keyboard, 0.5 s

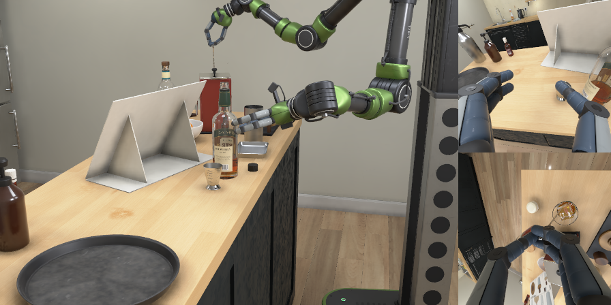R -80 238 2429, -42 91 3, 90 42 -7, 0, tips 0 -4 144, 12 3 146, -12 3 146. L 30 363 1431, -94 33 9, 18 26 95, 68, tips 0 43 145, 12 -42 147, -12 -42 146. Base. Camera 1491, 0 29 96, 100 1 0

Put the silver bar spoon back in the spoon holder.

R> d5 w2
